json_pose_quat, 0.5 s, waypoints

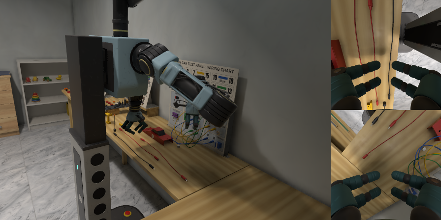R 300 -209 192, -5 -1 -100, 67 74 -4, 19, tips 19 -17 109, 19 18 109, -19 17 109, -19 -17 109. L 157 68 92, 0 0 -100, -100 0 0, 18, tips 19 18 109, 19 -17 109, -19 -17 109, -19 17 109. Base. Camera -366 -887 593, 57 76 -31, 81 -59 5
{"right": {"position": [0.300, -0.209, 0.192], "rotation": [0.021, -0.358, -0.933, 0.012], "gripper": 0.019, "thumb": [0.019, -0.017, 0.109], "index": [0.019, 0.018, 0.109], "middle": [-0.019, 0.017, 0.109], "ring": [-0.019, -0.017, 0.109]}, "left": {"position": [0.157, 0.068, 0.092], "rotation": [0.002, 0.706, -0.709, 0.001], "gripper": 0.018, "thumb": [0.019, 0.018, 0.109], "index": [0.019, -0.017, 0.109], "middle": [-0.019, -0.017, 0.109], "ring": [-0.019, 0.017, 0.109]}, "base": [0.000, 0.000, 0.000]}

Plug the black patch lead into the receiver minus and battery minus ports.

{"right": {"position": [0.258, -0.236, 0.104], "rotation": [0.003, -0.674, -0.739, 0.000], "thumb": [0.019, -0.018, 0.109], "index": [0.019, 0.017, 0.109]}, "left": {"rotation": [0.002, 0.705, -0.709, 0.001], "gripper": 0.019, "index": [0.019, -0.018, 0.110], "ring": [-0.019, 0.018, 0.110]}, "base": [0.000, -0.001, 0.000]}
